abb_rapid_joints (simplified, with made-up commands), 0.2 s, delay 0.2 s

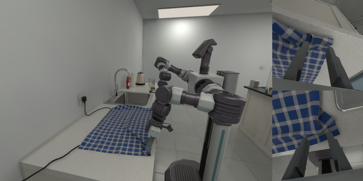R joints 117 7 -111 129 -67 -4 26, 422 -26 948, 28 1 -96, 5 -100 0, 40. L joints 130 84 -124 111 -82 -2 119, 416 499 941, 24 3 -97, -6 100 2, 40. Torso joints 693. Camera 367 1038 1387, 20 -94 -26, -98 -21 1
T_ROB_R: MoveAbsJ [117.2,6.7,-111.3,128.9,-66.8,-4.2,26.5], v10, fine, tool0;
T_ROB_R: g_MoveTo 39.8;
T_ROB_L: MoveAbsJ [130.0,84.1,-124.3,111.1,-81.9,-2.3,119.1], v10, fine, tool0;
T_ROB_L: g_MoveTo 39.7;
Set_torso [693.3];

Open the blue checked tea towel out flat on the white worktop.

T_ROB_R: MoveAbsJ [119.4,14.1,-112.5,122.4,-63.9,-6.6,6.4], v300, fine, tool0;
T_ROB_L: MoveAbsJ [136.3,79.3,-129.2,108.6,-83.3,2.4,118.0], v150, fine, tool0;
